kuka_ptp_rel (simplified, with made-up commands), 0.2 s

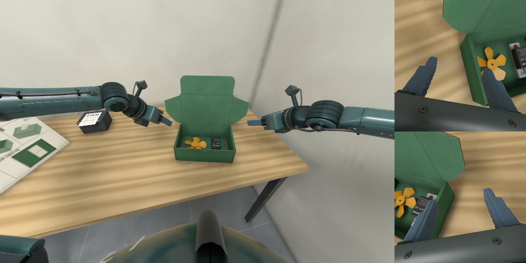R joints 113 62 -121 114 -118 27 -137, 557 -206 169, 70 41 -59, 49 -87 -2, 66. L joints 109 55 -113 112 74 -45 43, 541 181 159, 57 -31 -76, -40 -91 7, 66. Torso joints 317. Base. Head 4 40. Camera 114 6 474, 76 5 -65, 7 -100 0

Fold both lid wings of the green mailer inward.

R: PTP_REL {A1 -1.59, A2 -3.78, A3 -0.42, A4 -5.83, A5 1.96, A6 -7.79, A7 -4.19}
L: PTP_REL {A1 -3.30, A2 3.07, A3 0.70, A4 -1.89, A5 -5.32, A6 11.16, A7 -5.53}
